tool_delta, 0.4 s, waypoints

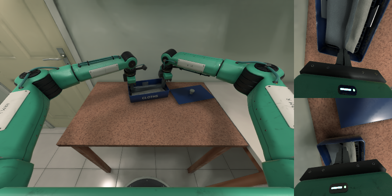R 119 416 592, -3 99 15, 22 16 -96, 2. L -103 416 546, -3 99 15, 22 16 -96, 2. Base. Head 0 43. Camera 495, 0 68 73, 100 0 0

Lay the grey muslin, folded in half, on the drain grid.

R500539527483500500513 L499538527482500500513 B500500500
